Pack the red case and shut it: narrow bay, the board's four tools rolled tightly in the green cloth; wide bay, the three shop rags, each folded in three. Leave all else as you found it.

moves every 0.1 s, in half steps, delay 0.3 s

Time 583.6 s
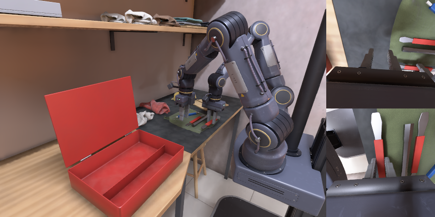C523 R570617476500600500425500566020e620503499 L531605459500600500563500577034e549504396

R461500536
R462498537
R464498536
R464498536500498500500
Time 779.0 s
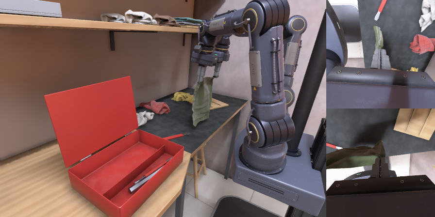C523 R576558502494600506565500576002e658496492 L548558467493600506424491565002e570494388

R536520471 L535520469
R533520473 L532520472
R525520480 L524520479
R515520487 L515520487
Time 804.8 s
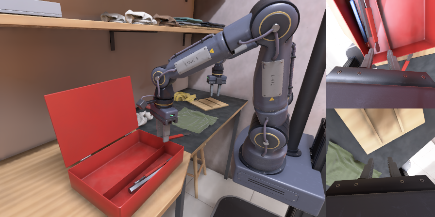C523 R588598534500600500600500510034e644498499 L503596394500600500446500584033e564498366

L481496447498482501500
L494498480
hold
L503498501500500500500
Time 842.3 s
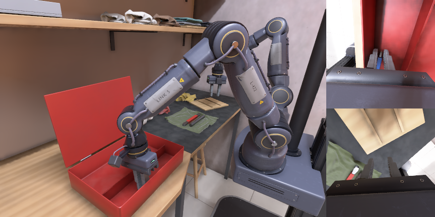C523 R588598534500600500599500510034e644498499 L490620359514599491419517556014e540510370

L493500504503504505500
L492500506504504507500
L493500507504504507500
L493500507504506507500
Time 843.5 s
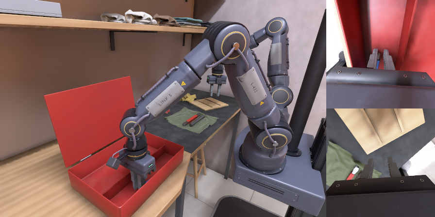C523 R588598534500600500599500510034e644498499 L485622362504600498422505562014e540510368

hold
hold
L503498498499508498504
L505498497498514497507
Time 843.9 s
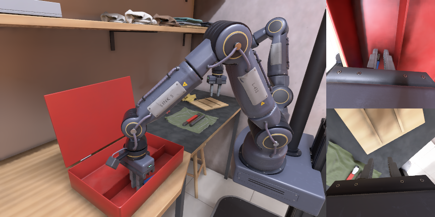C523 R588598534500600500599500510034e644498499 L484623363500600500423500564014e541510368

L507498496498516497500
L508498497496516498500
L512498504496512498500
L518498512
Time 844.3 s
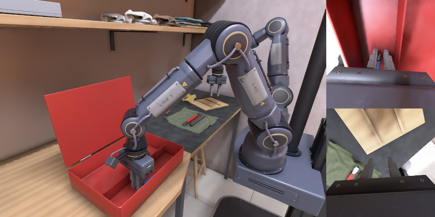C523 R588598534500600500599500510034e644498499 L484622363501600499427501568014e540510368

L521498517499502498500
L522498519
L521498517499502498500
L522498519
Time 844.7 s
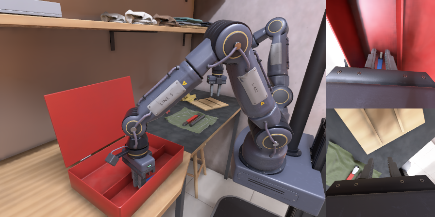C523 R588598534500600500599500510034e644498499 L486623364503600497433504574021e541509368

L523498516499500498500
L520498515497500499500
L514498510
hold
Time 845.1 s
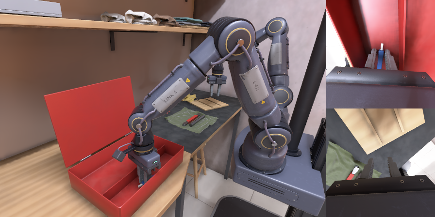C523 R588598534500600500599500510034e644498499 L491622368504600496434505575021e543508369

hold
L502500499499502498495
hold
L500500500500500500500
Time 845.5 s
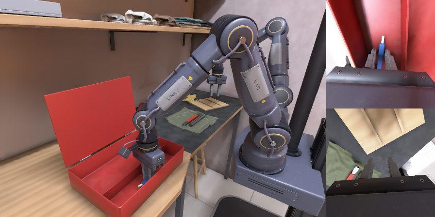C523 R588598534500600500599500510034e644498499 L493622370504600495434506574021e545506370

hold
L502498499500500500495
hold
L503498501500500500496
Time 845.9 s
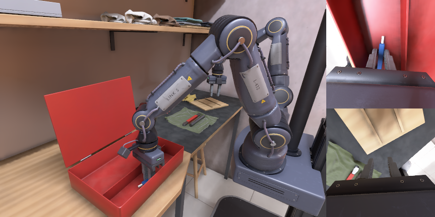C523 R588598534500600500599500510034e644498499 L493622370505600494434507575016e544507370

hold
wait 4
L498486501
L495474503
L493464504
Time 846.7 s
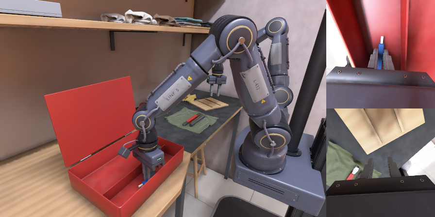C523 R588598534500600500599500510034e644498499 L493622370505600495434507575012e544507370

L493462504
L495452503
L499444503
L501438504
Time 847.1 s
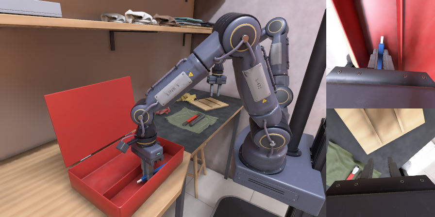C523 R588598534500600500599500510034e644498499 L492617371505600495434507575012e546505370

L504440509
L513454530503496501500
L525470555
L537486576501494502500
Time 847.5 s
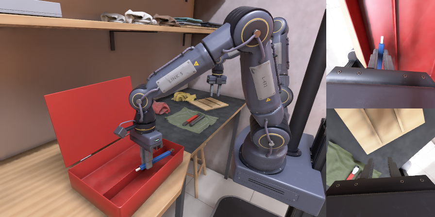C523 R588598534500600500599500510034e644498499 L491606372504600495434507575012e552502369

L542496587502492503500
L544498594504490502500
L545498595504492502500
L544498594504492502500
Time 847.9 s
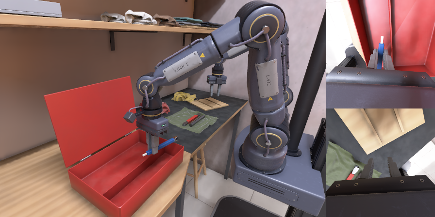C523 R588598534500600500599500510034e644498499 L497600384503600496431505572012e558500368

L545500595504492502500
L545500595504492502500
L545500595504492502500
L545502595
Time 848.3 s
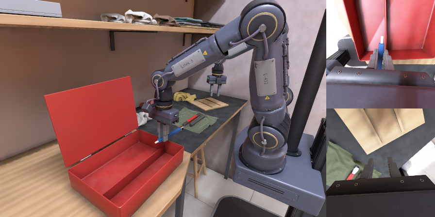C523 R588598534500600500599500510034e644498499 L505600404502600498427502568012e560498371

L545506595503496501500
L544510594501496502500e480506542
L544510594501496502500
L543512592
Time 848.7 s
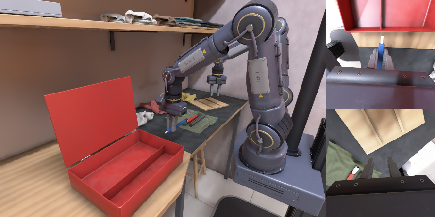C523 R588598534500600500599500510034e644498499 L514601424500600500424500565012e559498376

L541512593502498499500
L542514595
L541512593
L543512592
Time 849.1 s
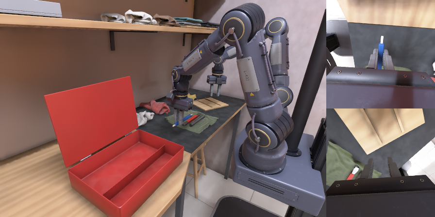C523 R588598534500600500599500510034e644498499 L523604444500600500422500563012e556499386

L544514594502498499500
L543514592
L540514591501498502500
L537516581501498502500
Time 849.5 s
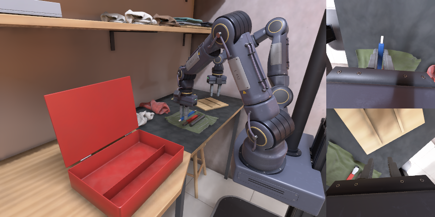C523 R588598534500600500599500510034e644498499 L532607464500600500422500562012e554502402

L531518564
L518522538
L512526518
L507528507
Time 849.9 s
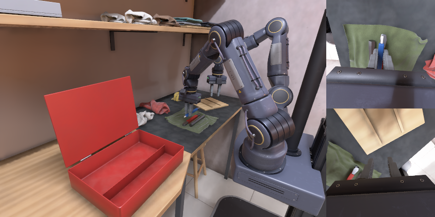C523 R588598534500600500599500510034e644498499 L540610482500600500420500561012e556507417

L506526506
L504516502
hold
hold
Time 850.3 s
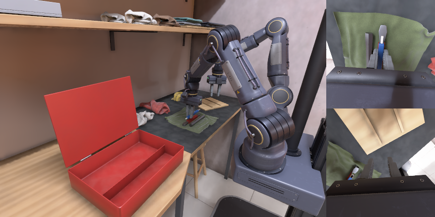C523 R588598534500600500599500510034e644498499 L542616486500600500420500561012e556510424

hold
hold
hold
L499498496
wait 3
L501502497
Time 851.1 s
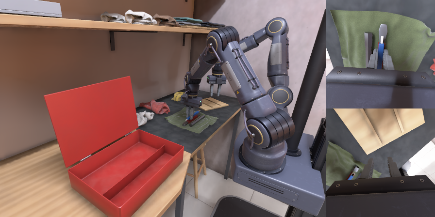C523 R588598534500600500599500510034e644498499 L543617487500600500420500561012e556511425

L499506496
L499506496
L499506496
hold
L501500497500500500510
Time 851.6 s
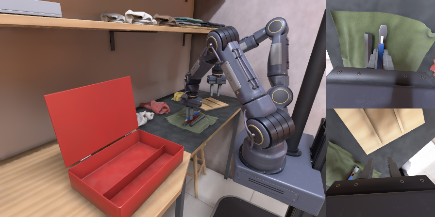C523 R588598534500600500599500510034e644498499 L542618486500600500420500561012e556511425

L501498497500500500505
hold
hold
hold
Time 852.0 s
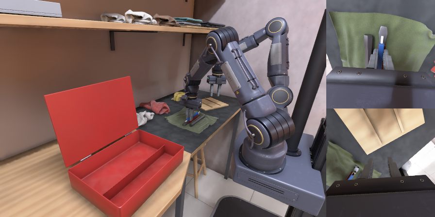C523 R588598534500600500599500510034e644498499 L542619486500600500420500561012e556512426

hold
hold
L502490499
L501480497
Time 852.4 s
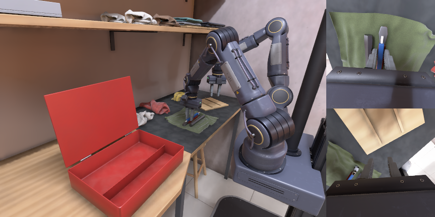C523 R588598534500600500599500510034e644498499 L542619486500600500420500561017e556512426

L501474497e496494486
L501474497
hold
L502494499
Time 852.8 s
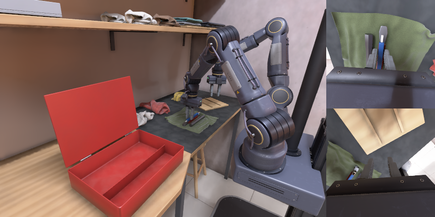C523 R588598534500600500599500510034e644498499 L542617486500600500420500561017e556511425

hold
hold
L509498503500500500511
L517496508500500500523
L522494512
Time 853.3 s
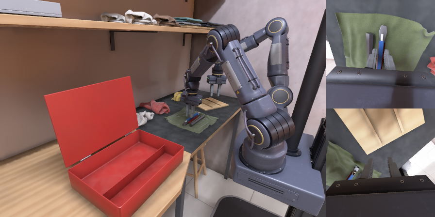C523 R588598534500600500599500510034e644498499 L542614486500600500420500561017e555510423

L522494512500500500534
L522494512
L521496510500500500529
L521496510
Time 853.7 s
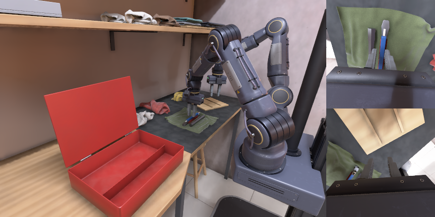C523 R588598534500600500599500510034e644498499 L545613488500600500420500561027e557510424

L519496511
L513496505
hold
hold
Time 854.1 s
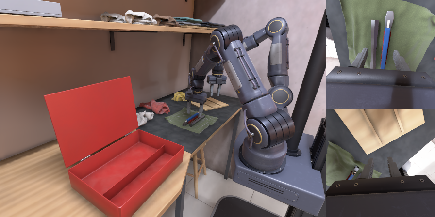C523 R588598534500600500599500510034e644498499 L550613491500600500421500561063e559510426

hold
L499512498
L499524498
L501532497
L501532497
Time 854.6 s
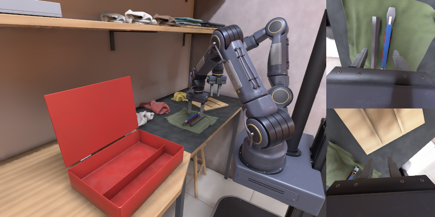C523 R588598534500600500599500510034e644498499 L551612491500600500420500561063e560510427

L501532497
L501530497
L502518499
hold
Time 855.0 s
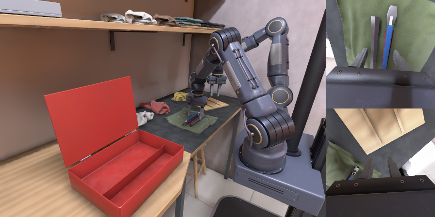C523 R588598534500600500599500510034e644498499 L551618491500600500420500561063e559512429

hold
L501498497503500501497
L501498497502500499496
L501498497500500500500
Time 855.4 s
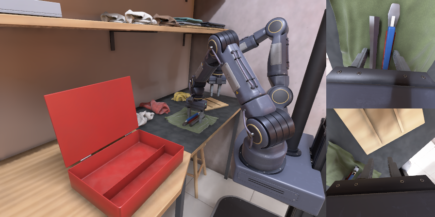C523 R588598534500600500599500510034e644498499 L551623491500600500420500561063e559514431

hold
hold
hold
L501498497500500500497
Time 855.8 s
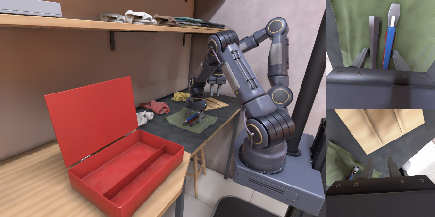C523 R588598534500600500599500510034e644498499 L551623491500600500420500561059e559514431

hold
L501498497500500500497
hold
L501500497500500500497
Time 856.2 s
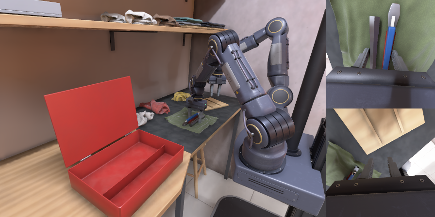C523 R588598534500600500599500510034e644498499 L551623491500600500420500561056e559514431

hold
L501498497500500500497
hold
L502498499500500500497
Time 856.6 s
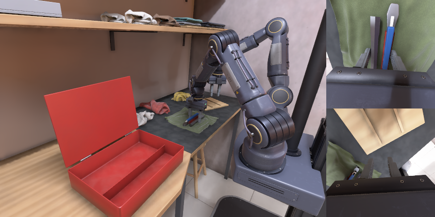C523 R588598534500600500599500510034e644498499 L551623491500600500420500561050e559514431

hold
L501500497500500500497
hold
L499498498503500501497
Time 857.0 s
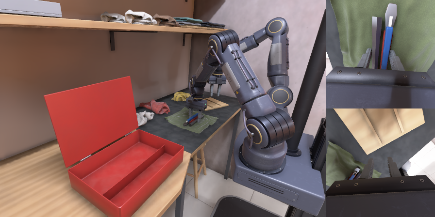C523 R588598534500600500599500510034e644498499 L551623491500600500420500561044e559514431

hold
L501498497500500500500
hold
hold
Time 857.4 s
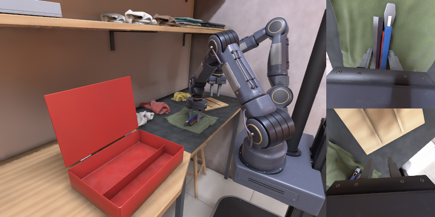C523 R588598534500600500599500510034e644498499 L551623491500600500420500561039e559514431

hold
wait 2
L500500500500500500504
hold
L501498497
